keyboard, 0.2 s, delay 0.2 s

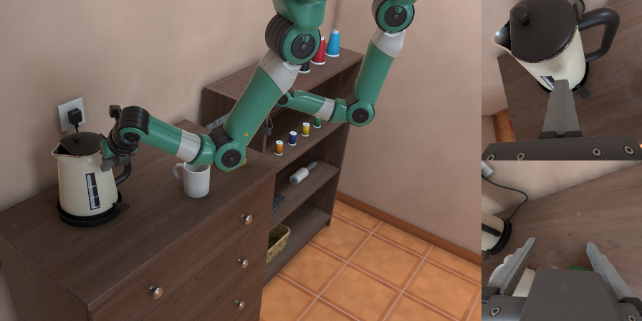R -33 782 1371, -80 59 8, 47 54 70, 80. L -307 715 1033, -43 79 44, 81 12 57, 0. Base. Camera 902, 3 55 84, 100 -5 0

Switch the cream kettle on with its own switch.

L> d6 f34 w5 i1 q1 l2
